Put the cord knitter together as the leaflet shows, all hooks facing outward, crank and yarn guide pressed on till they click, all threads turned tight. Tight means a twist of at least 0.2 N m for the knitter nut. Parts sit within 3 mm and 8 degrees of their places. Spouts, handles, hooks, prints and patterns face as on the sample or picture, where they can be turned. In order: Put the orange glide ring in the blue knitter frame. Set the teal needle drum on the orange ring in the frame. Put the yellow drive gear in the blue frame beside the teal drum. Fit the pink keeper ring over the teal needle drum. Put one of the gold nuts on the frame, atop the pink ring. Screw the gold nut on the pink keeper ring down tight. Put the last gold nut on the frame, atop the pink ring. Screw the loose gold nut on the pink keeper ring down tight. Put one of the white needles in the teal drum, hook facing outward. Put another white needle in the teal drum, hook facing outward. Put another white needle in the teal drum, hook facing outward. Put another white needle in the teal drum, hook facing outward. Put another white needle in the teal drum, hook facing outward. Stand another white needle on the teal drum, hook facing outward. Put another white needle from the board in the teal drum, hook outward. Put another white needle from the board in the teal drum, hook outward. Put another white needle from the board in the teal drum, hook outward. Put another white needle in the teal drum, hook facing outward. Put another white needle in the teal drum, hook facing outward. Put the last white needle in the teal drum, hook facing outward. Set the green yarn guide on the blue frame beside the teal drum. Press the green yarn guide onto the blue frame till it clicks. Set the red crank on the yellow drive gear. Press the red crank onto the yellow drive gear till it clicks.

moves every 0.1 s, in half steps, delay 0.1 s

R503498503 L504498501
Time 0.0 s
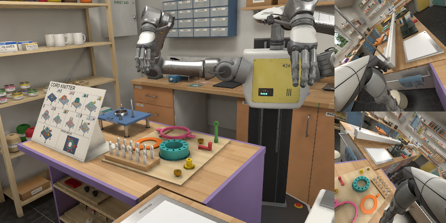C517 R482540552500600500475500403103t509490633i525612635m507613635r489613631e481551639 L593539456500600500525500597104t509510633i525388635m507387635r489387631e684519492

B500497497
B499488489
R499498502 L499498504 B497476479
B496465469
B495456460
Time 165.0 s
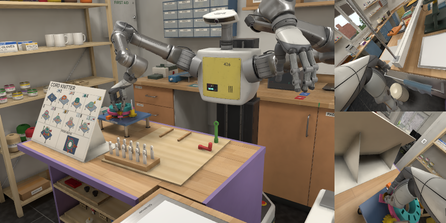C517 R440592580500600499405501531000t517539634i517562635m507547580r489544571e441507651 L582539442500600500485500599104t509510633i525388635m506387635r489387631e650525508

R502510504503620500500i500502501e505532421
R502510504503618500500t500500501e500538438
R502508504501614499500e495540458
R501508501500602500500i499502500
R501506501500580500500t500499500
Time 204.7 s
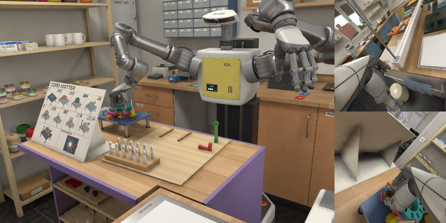C517 R440596581500600500403500526008t516533634i517567635m507548567r489546560e441508649 L582539442500600500485500599104t509510633i525388635m506387635r489387631e650525508

Rt505544477
Rt505545476
Rt505545477
R500496503500506500500t505545477
R500496503499512501500t505545477
R501498501500516500500t505545477
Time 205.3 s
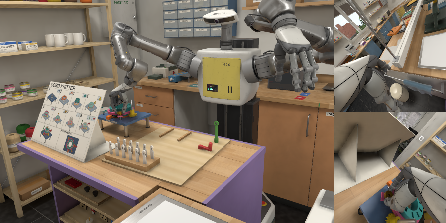C517 R440596581500600500404500528009t516532634i517566635m507548567r489546560e441508648 L582539442500600500485500599104t509510633i525388635m506387635r489387631e650525508

R500498500500514500500t505545476
R499496501500508500500t505544477
Rt505544477
Rt505545477
Rt505545477
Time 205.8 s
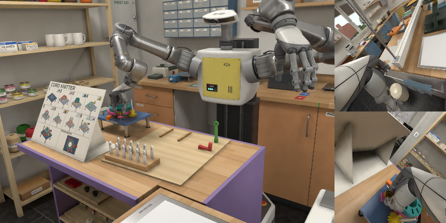C517 R440596581500600500407500536009t516532634i517566635m507548567r489546560e441509646 L582539442500600500485500599104t509510633i525388635m506387635r489387631e650525508

R500498503500504500500t505545477
R501498501500512500500t505545476
R500496500500518500500t505545477
Rt505544477
R500498503499506501500t505545477
Rt505545477
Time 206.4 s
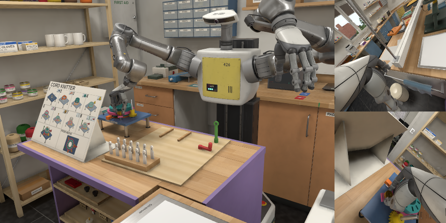C517 R440596581500600500410500544008t516532634i517567635m507548567r489546560e441509644 L582539442500600500485500599104t509510633i525388635m507387635r489387631e650525508

Rt505545476
Rt503535485i507464482
Rt501513497i502487496
R500496500t500499500i500501500
hold
R501498501i500501500
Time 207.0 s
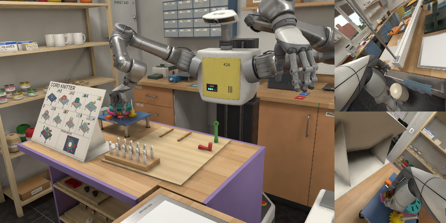C517 R440596581500600500410500545012t515530634i517568635m507548567r489546560e441509644 L582539442500600500485500599104t509510633i525388635m506387635r489387631e650525508

Rt500500499
Rt500498500i500502500
Rt499495500i499505500m500499504r500499503
Rt499497500i499506500m500498507r500499506
Rt500499500i499503500m500498508r500499506
Rt500501500m499500507r500499506
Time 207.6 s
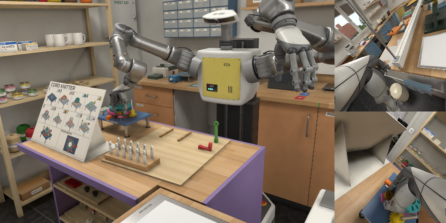C517 R440596581500600500411500545018t515526634i516574635m507546573r489545564e441509644 L582539442500600500485500599104t509510633i525388635m507387635r489387631e650525508

Ri500499500m499502504r500499505
R500498503500498500500t500501500m500501504r500499504
R500498503500484500500
R500498503500466500500m500500502
R500498503500442500500
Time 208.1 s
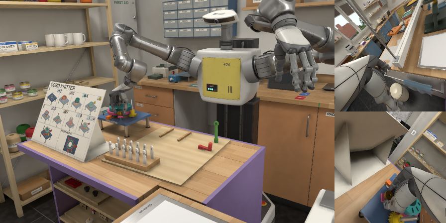C517 R440596581500600500407500537017t515527634i516574635m507547580r489544571e441509645 L582539442500600500485500599104t509510633i525388635m507387635r489387631e650525508

R500498503499422499500e494496563
R500498503499414499500
R500498503500414500500
R500500503500426500500
R500500503497442500500
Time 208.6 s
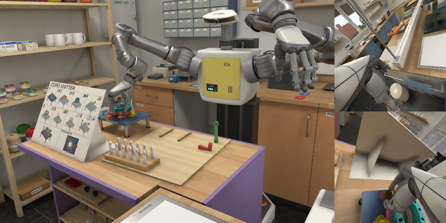C517 R440596580500600501406500467017t515527634i516574635m507547580r489544571e439509663 L582538442500600500485500599104t509510633i525388635m507387635r489387631e650525508

R501498501497466500500
hold
hold
R501500501
hold
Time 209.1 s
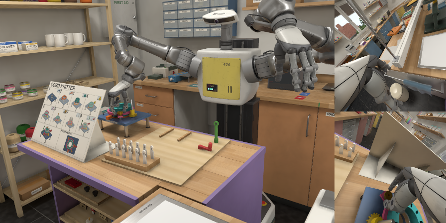C517 R440596580499600500414499448017t515527634i516574635m507547580r489544571e439511671 L582539442500600500485500599104t509510633i525388635m507387635r489387631e650525508

hold
hold
R500500503
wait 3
Rt500502500i500497500
Rt501504500i500496500
Ri500495500
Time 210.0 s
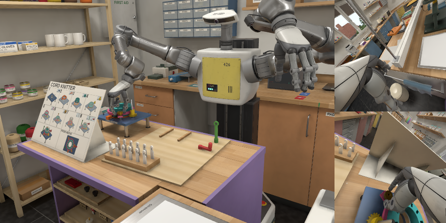C517 R440596581500600500414499448016t515528634i516574635m507547580r489544571e439511672 L582539442500600500485500599104t509510633i525388635m507387635r489387631e650525508

Rt500499500i500495500
Ri500495500
Ri500495500
Rt501509498i501492497
Rt503528491i505475489m500500497r500500498
Rt505543481i508461478r500500497
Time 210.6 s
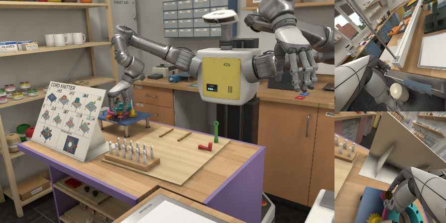C517 R439596580499600500414499448012t515528634i517567636m507547580r489544571e439511672 L582539442500600500485500599104t509510633i525388635m507387635r489387631e650525508

Rt506546477i508458474m500500496r500500497
Rt506545477i506457473m500500497r500500497
Rt506545477i508457474m500500497r500500497
Rt506545477m500500497r500500497
Rt506545477m500500497r500501497
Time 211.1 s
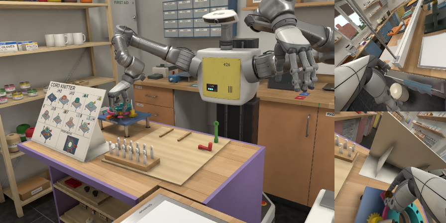C517 R440596581499600500414499448008t515532633i518566635m507547575r489544566e439511672 L582539442500600500485500599104t509510633i525388635m507387635r489387631e650525508

Rt506545477m500500497r500501497
Rt506545477m500500497r500501497
R501498501500504500500t506545477m500500497r500501497
R501498501500512500500t506545477m500501497
R501496501501522499500t506545477r500501499e503490470
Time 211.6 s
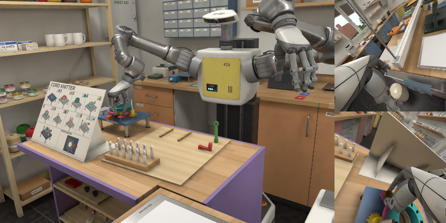C517 R440596581500600500414499449009t516532633i518566635m507547570r489545561e439511671 L582539442500600500485500599104t509510633i525388635m507387635r489387631e650525508

R501496501501528499500t506545477
R501496501500528500500t506545477
R501496501499518501500t506545477
Rt506545477
Rt506545477
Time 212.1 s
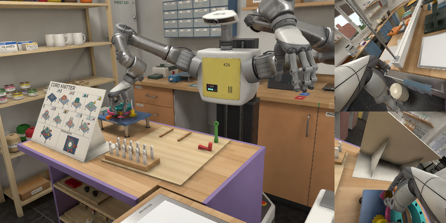C517 R440596581500600500406500466009t515531633i518566635m507548568r489546560e439510666 L582539442500600500485500599104t509510633i525388635m507387635r489387631e650525508

Rt506545477
Rt506545477
Rt507545477
R501496501500506500500t507545477
R501496501500510500500t507545477
R501496501500514500500t507545477
R501496501500516500500t507545477
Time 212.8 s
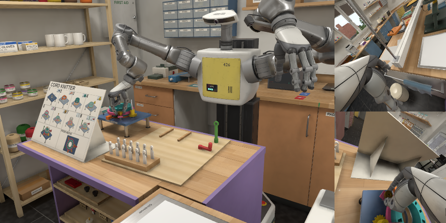C517 R440596581500600500405500470009t515531634i518566635m507548568r489546560e439509665 L582539442500600500485500599104t509510633i525388635m506387635r489387631e650525508

R501496501500514500500t507545477
Rt507545477
Rt507545477
Rt507545477
Rt507545477
R501496501500506500500t507545476
R501496501500510500500t507545476
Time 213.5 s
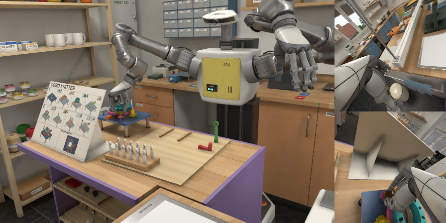C517 R440596581500600500403500477009t515531634i518566635m507548568r489546560e439509662 L582539442500600500485500599104t509510633i525388635m507387635r489387631e650525508

R501496501500514500500t507545476
R501496501500516500500t507545477
R500496500500514500500t507545477
Rt507545477
Rt507546476i508457474
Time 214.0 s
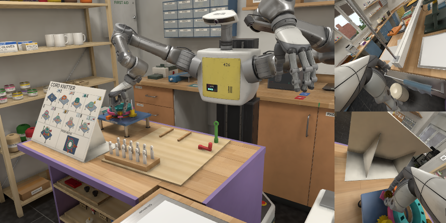C517 R440596581500600500401500486009t515531634i518566635m507548568r489546560e439509660 L582539442500600500485500599104t509510633i525388635m507387635r489387631e650525508

Rt507545476
Rt507545476
Rt503525491i503476490
Rt500501500i500499500
Rt500500499i501501500
Rt500501500i501501500
R503498503t500501500i500501500
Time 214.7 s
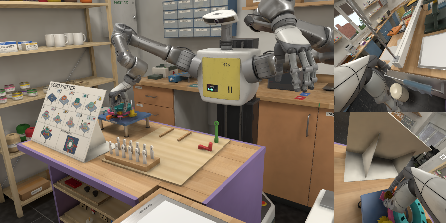C517 R440596580500600500401500487013t515529634i518567635m507548568r489546560e439509659 L582539442500600500485500599104t509510633i525388635m507387635r489387631e650525508

Rt500501500
Rt499496499i500504499m500500501
Rt499495500i499507500m500499506r500498505
Rt499497500i499507500r500499506
Rt500500501i499503501m500500507r500499506
